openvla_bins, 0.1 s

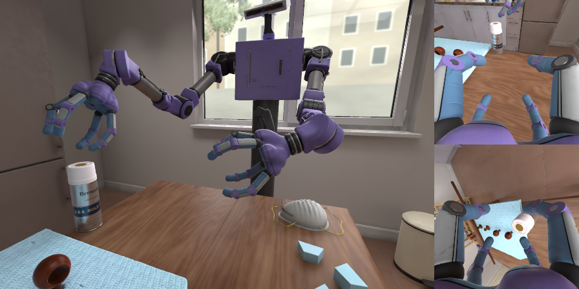R -403 -20 562, -31 89 -33, 93 36 10, 103, tips 0 -61 179, 61 0 179, 0 61 179, -61 0 179. L 18 64 567, -92 34 18, -18 -79 59, 124, tips 0 72 179, 72 0 179, 0 -72 179, -72 0 179. Camera 348, 0 -98 -20

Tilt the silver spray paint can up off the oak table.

135 133 125 139 122 122 135 128 128 128 128 128 128 128 128 128 128 128 128 128 128 128 128 128 128 162 128 128 128 128 128 128 128 128 128 128 128 128
